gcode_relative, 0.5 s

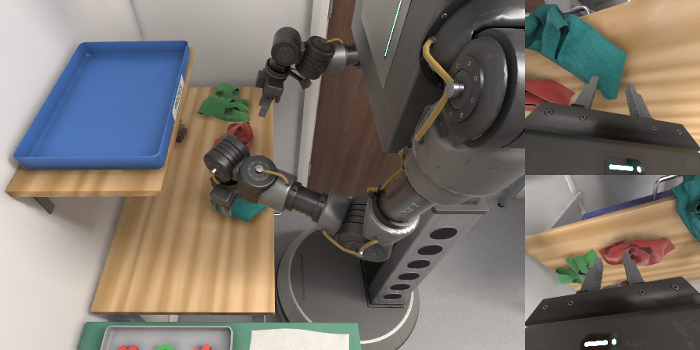R 326 -270 871, 30 0 -95, -1 100 0, 36. L 398 30 812, 4 -11 -99, 42 90 -9, 50. Base. Camera 293 516 1557, 3 -61 -79, -100 -2 -2

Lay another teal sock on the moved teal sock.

T2 G91 G1 X1.4 Y1.1 Z-0.2 A-0.5 B0.0 C0.6 S49.9
